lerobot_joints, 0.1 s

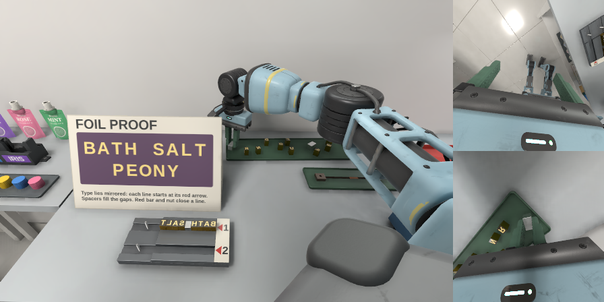R joints 120 46 -92 55 91 -86 -100, 639 -449 832, 1 1 -100, 95 32 1, 16. L joints 156 48 -85 115 126 -107 74, 380 209 1106, -1 0 -100, 0 -100 0, 110. Torso joints 337. Base. Head -40 38. Camera 203 -56 1250, 60 -51 -61, -64 -76 0
{"right_j1.pos": 120.1, "right_j2.pos": 45.6, "right_j3.pos": -92.3, "right_j4.pos": 54.6, "right_j5.pos": 91.4, "right_j6.pos": -85.9, "right_j7.pos": -99.9, "right_grip.pos": 14, "left_j1.pos": 156.4, "left_j2.pos": 48.0, "left_j3.pos": -84.9, "left_j4.pos": 115.1, "left_j5.pos": 125.6, "left_j6.pos": -106.8, "left_j7.pos": 73.7, "left_grip.pos": 100, "t1.pos": 336.8, "forward.pos": 0.0, "left.pos": 0.0, "turn_left.pos": 0.0, "pan.pos": -40.2, "tilt.pos": 37.8}

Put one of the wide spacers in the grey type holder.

{"right_j1.pos": 121.5, "right_j2.pos": 46.3, "right_j3.pos": -91.7, "right_j4.pos": 56.0, "right_j5.pos": 91.3, "right_j6.pos": -87.8, "right_j7.pos": -99.2, "right_grip.pos": 0, "left_j1.pos": 156.5, "left_j2.pos": 48.0, "left_j3.pos": -84.9, "left_j4.pos": 115.1, "left_j5.pos": 125.7, "left_j6.pos": -106.8, "left_j7.pos": 73.7, "left_grip.pos": 100, "t1.pos": 336.8, "forward.pos": -0.3, "left.pos": 0.0, "turn_left.pos": 0.0, "pan.pos": -40.1, "tilt.pos": 37.8}
